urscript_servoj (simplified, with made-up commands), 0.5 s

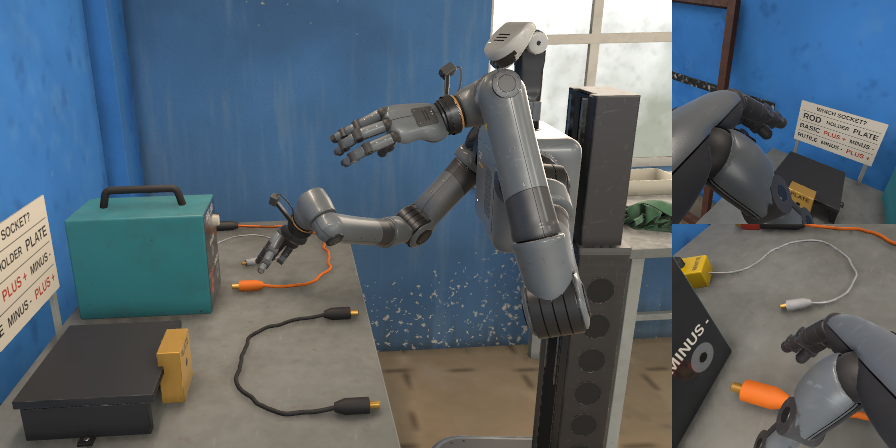R joints 39 3 -39 84 -12 -102 140, 654 -21 70, 58 28 -77, 15 -96 -23, 96, tips 17 -13 122, 29 106 124, 6 107 124, -13 40 67. L joints 5 61 63 135 -112 98 -106, 400 349 434, 72 -35 -60, -60 -75 -27, 96, tips 17 13 122, 29 -106 123, 6 -107 125, -18 -107 121. Torso joints 581. Base. Camera 384 1364 631, 6 -95 -31, -100 -6 -2
right: servoj([0.6892, 0.0552, -0.6877, 1.4624, -0.2145, -1.7717, 2.4506])
right: rq_move(0)
right: set_thumb([0.017, -0.013, 0.122])
right: set_index([0.029, 0.106, 0.124])
right: set_middle([0.006, 0.107, 0.124])
right: set_ring([-0.013, 0.040, 0.067])
left: servoj([0.0919, 1.0706, 1.1082, 2.3561, -1.9614, 1.7076, -1.8525])
left: rq_move(0)
left: set_thumb([0.017, 0.013, 0.122])
left: set_index([0.029, -0.106, 0.123])
left: set_middle([0.006, -0.107, 0.125])
left: set_ring([-0.018, -0.107, 0.121])
set_torso([0.581])
set_base([0.000, 0.000, 0.0000])

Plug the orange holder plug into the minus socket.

right: servoj([0.7727, 0.0378, -0.7997, 1.1823, -0.2856, -1.6873, 2.4911])
right: rq_move(92)
right: set_thumb([0.017, 0.009, 0.123])
right: set_index([0.027, 0.083, 0.125])
right: set_middle([0.006, 0.083, 0.124])
left: servoj([0.0924, 1.0709, 1.1093, 2.3568, -1.9606, 1.7086, -1.8518])
set_base([0.000, 0.000, -0.0002])
